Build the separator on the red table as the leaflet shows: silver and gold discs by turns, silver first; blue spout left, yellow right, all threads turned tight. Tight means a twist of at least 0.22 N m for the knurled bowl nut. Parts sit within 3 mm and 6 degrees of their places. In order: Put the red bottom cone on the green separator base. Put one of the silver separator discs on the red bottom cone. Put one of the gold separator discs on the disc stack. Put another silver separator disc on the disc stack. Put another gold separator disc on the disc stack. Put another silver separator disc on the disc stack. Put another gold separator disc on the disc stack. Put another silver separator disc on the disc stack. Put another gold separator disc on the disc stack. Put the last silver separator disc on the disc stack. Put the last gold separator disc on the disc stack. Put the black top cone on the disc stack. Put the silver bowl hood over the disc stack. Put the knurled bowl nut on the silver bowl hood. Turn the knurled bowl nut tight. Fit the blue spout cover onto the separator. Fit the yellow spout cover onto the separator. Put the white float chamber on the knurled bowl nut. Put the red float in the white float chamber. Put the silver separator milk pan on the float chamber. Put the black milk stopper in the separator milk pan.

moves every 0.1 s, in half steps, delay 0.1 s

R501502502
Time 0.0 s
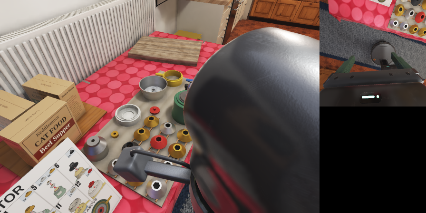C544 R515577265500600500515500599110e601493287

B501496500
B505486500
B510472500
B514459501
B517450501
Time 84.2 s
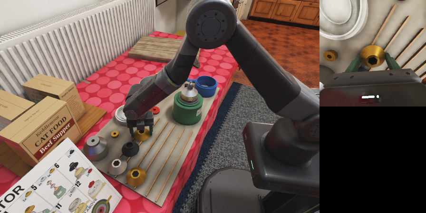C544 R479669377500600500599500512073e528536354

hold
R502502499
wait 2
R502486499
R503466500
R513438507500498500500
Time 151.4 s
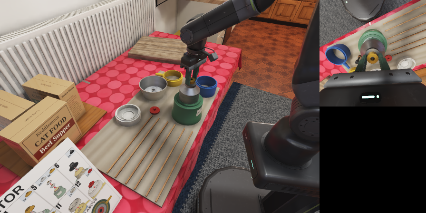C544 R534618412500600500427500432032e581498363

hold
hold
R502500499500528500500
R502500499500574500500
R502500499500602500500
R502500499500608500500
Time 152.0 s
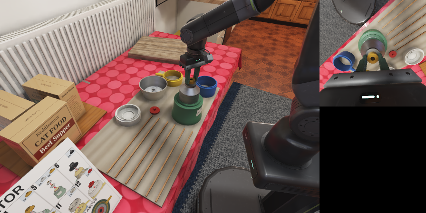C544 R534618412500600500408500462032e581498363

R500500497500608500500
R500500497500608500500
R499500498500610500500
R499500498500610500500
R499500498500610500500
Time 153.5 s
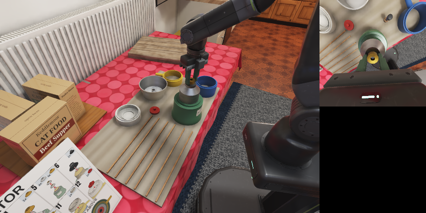C544 R534618412500600500590500544032e581498363

R500498500500608500500
R500498500500608500500
R500498500500610500500
R500498500500610500500
R500498500500610500500
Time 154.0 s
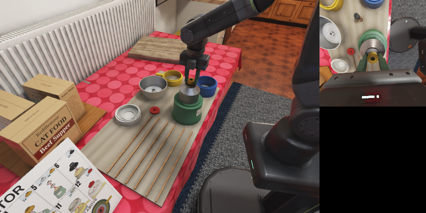C544 R534618412500600500584500446032e581498363

R500498500500608500500
R500498500500608500500
R500498500500610500500
R502498499500610500500
R502498499500580500500
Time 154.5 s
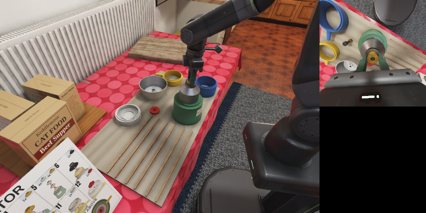C544 R534618412500600500497500400032e581498363

R502498499500536500500
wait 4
R502496499
R502494499
hold
hold
R502500499
hold
hold
hold
R502500499500500500512
hold
hold
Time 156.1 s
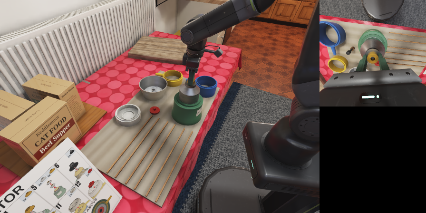C544 R534618412500600500472500404032e581498363

hold
hold
R503502497
R503502497500498500500
R502500499500486500500
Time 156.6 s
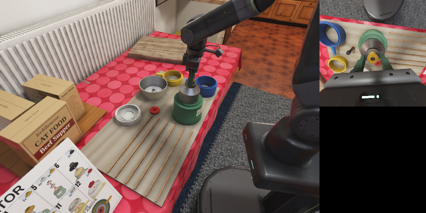C544 R534618412500600500472500404044e581498363

R500498497500470500500
R500500497500438500500
R502500499500410500500
R500502500500396500500
R502502499500394500500
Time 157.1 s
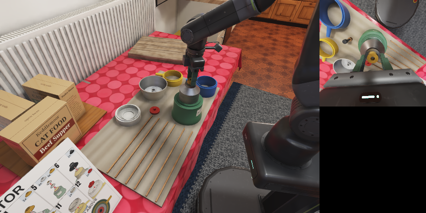C544 R534618412500600500525500403044e582498363

R502502499500394500500
R502500499500394500500
R502500499500394500500
R500502497500394500500
R500502497500392500500
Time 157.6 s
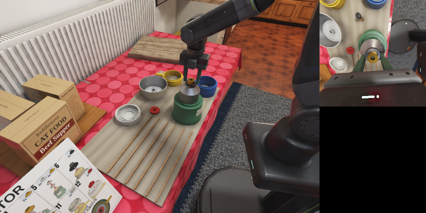C544 R534618412500600500595500469044e582498363

R502502499500392500500
R502500499500394500500
R502500499500394500500
R502502499500394500500
R502502499500394500500
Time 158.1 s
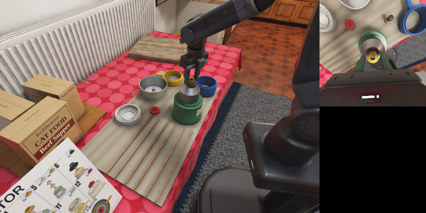C544 R534618412500600500577500564044e582498363

R502502499500394500500
R502500499500394500500
R502500499500394500500
R502502499500392500500
R502502499500392500500
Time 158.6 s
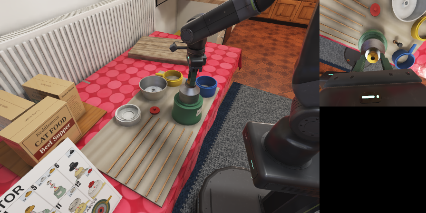C544 R534618412500600500488500599044e582498363

R502502499500394500500
R500500497501394502500
R500500497501394502500
R502502499500394500500
R500502500500394500500
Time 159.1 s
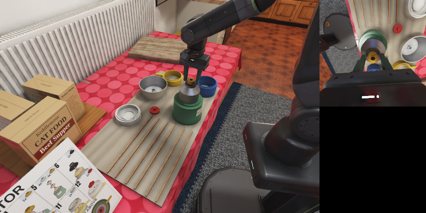C544 R534618411500600500410500543044e582498363

R500502500500394500500
R502500499500392500500
R502500499500392500500
R502502499500398500500
R502502499500434500500
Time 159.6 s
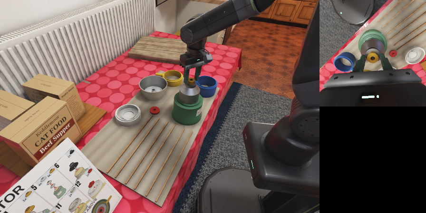C544 R534618412500600500415500447044e582498363

hold
R502500499501496502500
R502502499501500502477
hold
hold
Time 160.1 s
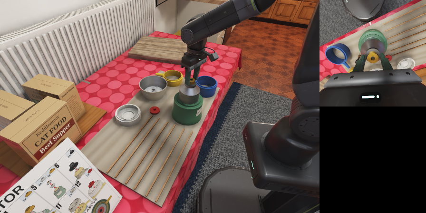C544 R534618412500600500427500431044e582498363

hold
hold
hold
R502500499500504500500
R502500499500542500500
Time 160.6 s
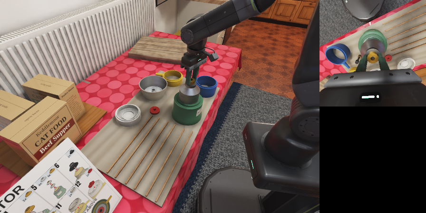C544 R534618412500600500427500432032e582498363

R502500499500584500500
R502500499500604500500
R502500499500608500500
R502500499500610500500
R500500497500610500500
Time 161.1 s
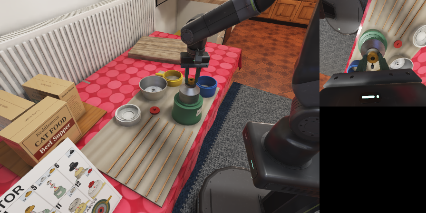C544 R534618412500600500400500507032e582498363

R500500497500610500500
R500500497500610500500
R502500499500610500500
R502500499500610500500
R502500499500610500500
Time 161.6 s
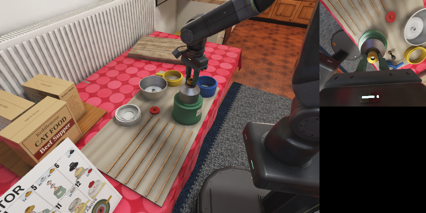C544 R534618412500600500455500589032e581498363

R502500499500608500500
R502500499500608500500
R502500499500610500500
R502500499500610500500
R502498499500610500500
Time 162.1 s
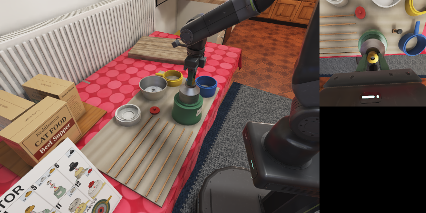C544 R534618412500600500553500585032e581498363

R502498499500610500500
R502498499500610500500
R502498499500610500500
R502498499500610500500
R502498499500608500500
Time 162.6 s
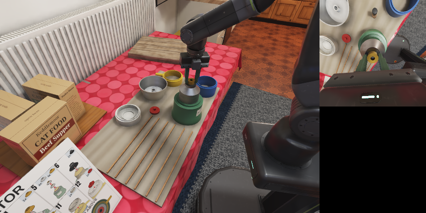C544 R534618412500600500600500498032e581498363

R502498499500608500500
R502498499500610500500
R502498499500610500500
R502498499500610500500
R502498499500610500500
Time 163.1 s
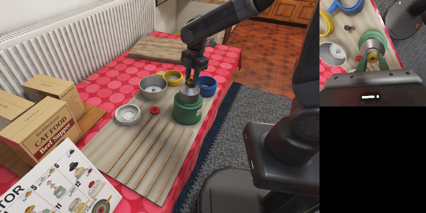C544 R534618412500600500550500413032e581498363

R502498499500610500500
R502498499500604500500
R502498499500568500500
R502498499500526500500
hold
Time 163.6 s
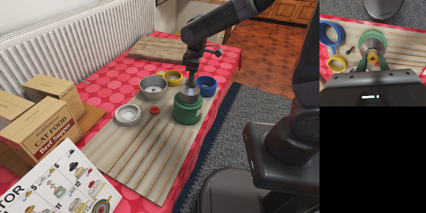C544 R534618412500600500471500404032e581498363

hold
R502498499500500500512
hold
hold
hold
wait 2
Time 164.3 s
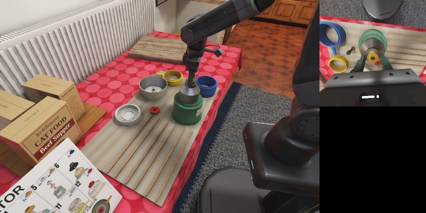C544 R534618412500600500471500404044e582498363

R502502499500498500500
R502502499500486500500
R500504497500468500500
R500504497500438500500
R502502499500410500500
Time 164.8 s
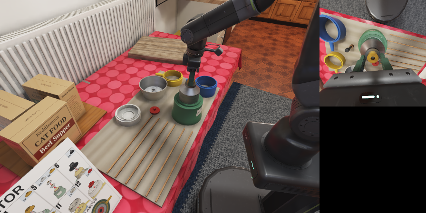C544 R534618412500600500488500401044e581498363

R502502499500396500500
R502502499500394500500
R502502499500394500500
R502500499500394500500
R502500499500394500500
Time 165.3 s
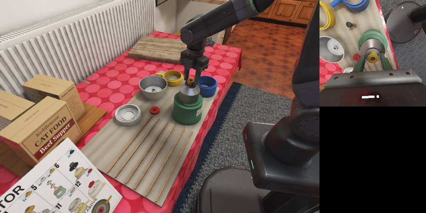C544 R534618412500600500575500434044e581498363

R502500499500394500500
R502502499500392500500
R500502497500392500500
R500502497500394500500
R502500499500394500500
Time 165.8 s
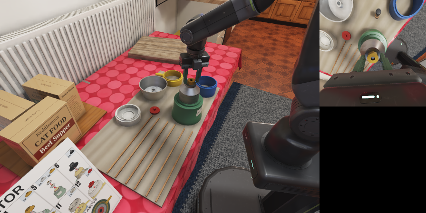C544 R534618412500600500596500528044e581498363

R502500499500394500500
R502502499500394500500
R502502499500394500500
R502502499500394500500
R502500499500394500500
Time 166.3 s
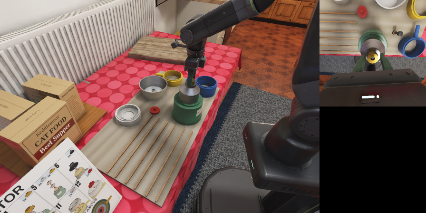C544 R534618412500600500528500596044e581498363

R502500499500392500500
R502502499500392500500
R502502499500394500500
R502502499500394500500
R500500497500394500500
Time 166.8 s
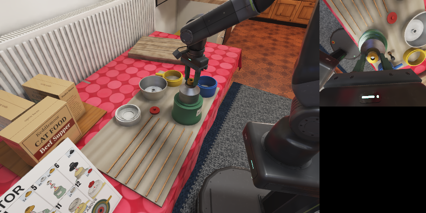C544 R534618412500600500434500575044e581498363

R500500497500394500500
R502502499500394500500
R502502499500394500500
R502502499498394501500
R502500499498392501500
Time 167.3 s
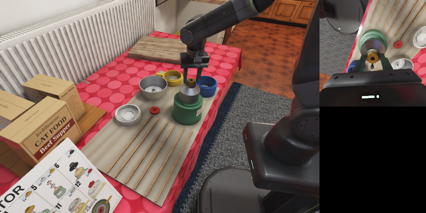C544 R534618411501600500401501485044e581498363

R502500499501398502500
R502502499501434502500
R502502499500474500500
hold
R502500499500500500477
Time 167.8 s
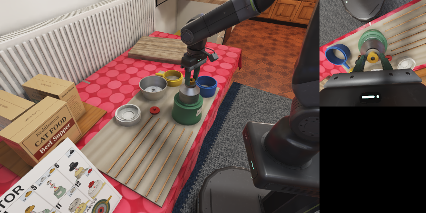C544 R534618412500600500427500431044e581498363

hold
R500502497
hold
R502502499500506500500
R502502499500542500500
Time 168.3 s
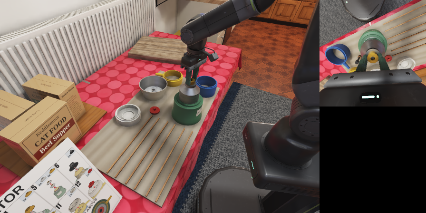C544 R534618412500600500427500432032e581498363

R502502499500584500500
R502502499500606500500
R502502499500610500500
R502502499500608500500
R502502499500608500500
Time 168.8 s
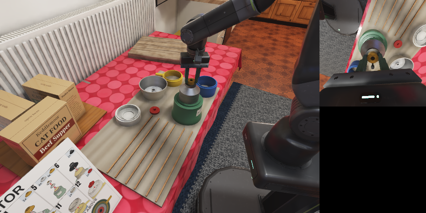C544 R534618412500600500400500508032e581498363

R502502499500610500500
R502502499500610500500
R502502499500610500500
R502502499500610500500
R502502499500608500500
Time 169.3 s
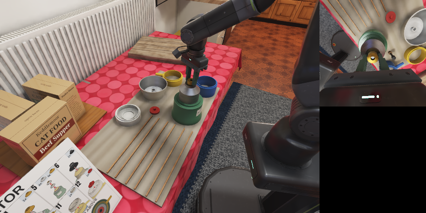C544 R534618412500600500455500589032e581498363

R502502499500608500500
R502502499500610500500
R502502499500610500500
R502500499500610500500
R502500499500610500500
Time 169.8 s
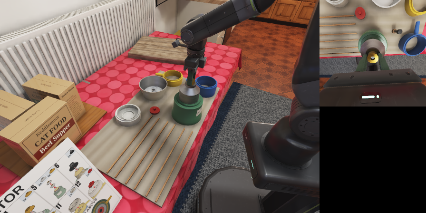C544 R534618412500600500553500585032e581498363

R502500499500608500500
R502500499500608500500
R502500499500610500500
R502500499500610500500
R502500499500610500500
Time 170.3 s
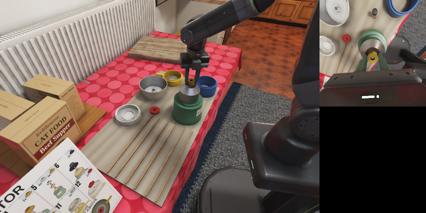C544 R534618412500600500600500498032e581498363

R502500499500610500500
R502500499500608500500
R500500497500608500500
R500500497500610500500
R502500499500610500500
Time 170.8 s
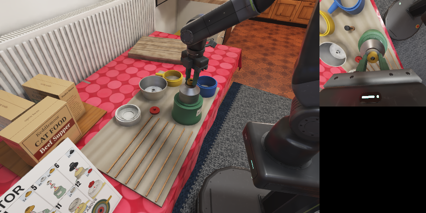C544 R534619412500600500550500414032e581498363

R502500499500610500500
R502500499500604500500
R502500499500568500500
R502500499500526500500
hold
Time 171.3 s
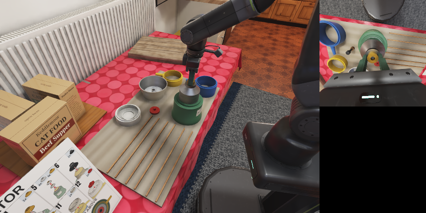C544 R534619412500600500471500404032e581498363

hold
R502500499500500500512
hold
hold
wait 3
R500500497500498500500
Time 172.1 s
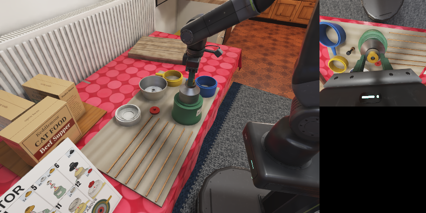C544 R534618412500600500471500404044e581498363

R500502497500486500500
R502504499500468500500
R502504499500438500500
R502502499500410500500
R502502499500396500500
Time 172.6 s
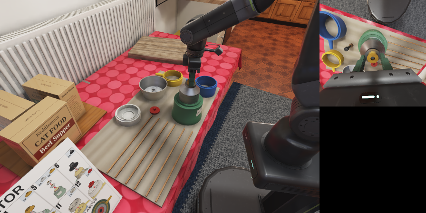C544 R534619412500600500496500400044e581498363

R502502499500394500500
R502500499500394500500
R502500499500394500500
R502502499500394500500
R500502497498394501500
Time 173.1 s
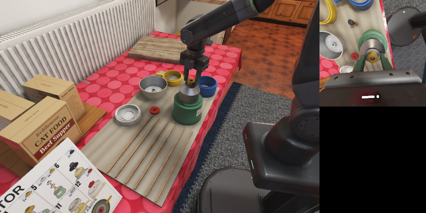C544 R534619412500600500581500442044e581498363

R500500497500392500500
R502500499500392500500
R502502499500394500500
R500502500500394500500
R502502499500394500500
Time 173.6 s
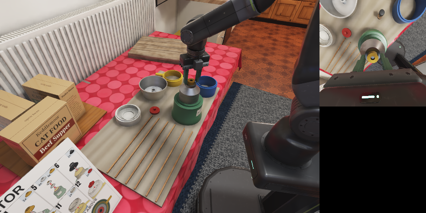C544 R534619412500600500593500538044e581498363

R502502499500394500500
R502500499500394500500
R502500499500394500500
R502502499500394500500
R502502499500392500500
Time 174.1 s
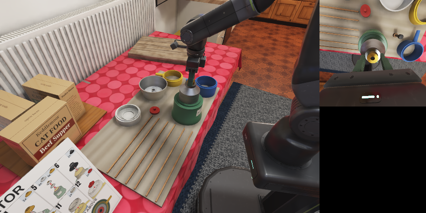C544 R534619412500600500518500598044e581498363

R500502497500392500500
R500500497501394502500
R502500499501394502500
R502502499500394500500
R502502499500394500500
